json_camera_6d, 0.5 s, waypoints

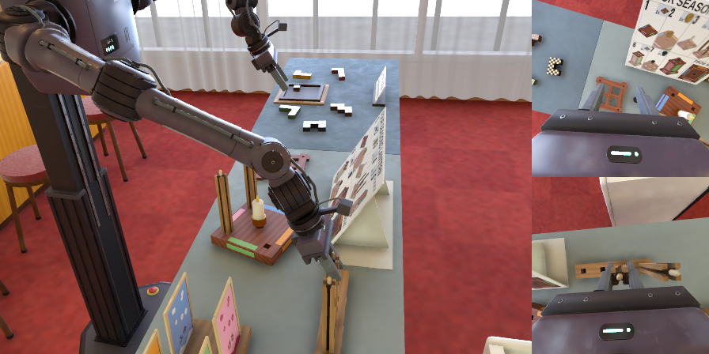R 144 191 1005, 48 79 39, -22 54 -82, 23. L 55 -289 1489, 55 71 43, -3 54 -84, 58. Base. Camera 1694, -6 -84 -54
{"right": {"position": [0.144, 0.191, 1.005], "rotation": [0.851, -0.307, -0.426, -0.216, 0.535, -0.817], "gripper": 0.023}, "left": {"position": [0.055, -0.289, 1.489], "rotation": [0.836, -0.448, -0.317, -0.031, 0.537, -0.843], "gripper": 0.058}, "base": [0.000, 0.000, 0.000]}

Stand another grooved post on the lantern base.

{"right": {"position": [0.142, 0.184, 1.000], "rotation": [0.852, -0.306, -0.426, -0.216, 0.535, -0.817], "gripper": 0.000}, "left": {"position": [0.055, -0.289, 1.489], "rotation": [0.836, -0.448, -0.317, -0.031, 0.537, -0.843], "gripper": 0.058}, "base": [0.000, 0.000, 0.000]}
